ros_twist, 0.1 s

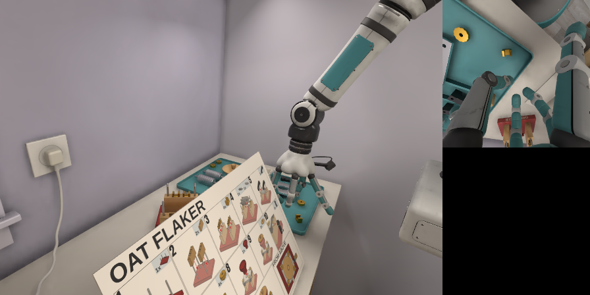R 428 127 871, 0 13 -99, 16 98 12, 26, tips 0 -21 146, 108 -35 133, 12 17 147, -12 17 146, -112 -36 130. Base. Camera 166 722 1259, 62 -70 -36, -73 -68 4

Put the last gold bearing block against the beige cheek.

twist: {linear: {x: -0.050, y: -0.077, z: -0.030}, angular: {x: -0.36, y: 0.06, z: -1.07}}
gripper: {position: 0.026}
thumb: {thumb_x: 0.000, thumb_y: 0.000, thumb_z: 0.000}
index: {index_x: 0.000, index_y: 0.000, index_z: 0.000}
middle: {middle_x: 0.000, middle_y: 0.000, middle_z: 0.000}
ring: {ring_x: 0.000, ring_y: 0.000, ring_z: 0.000}
little: {little_x: 0.000, little_y: 0.000, little_z: 0.000}
cmd_vel: {linear: {x: 0.000, y: 0.000}, angular: {z: 0.00}}
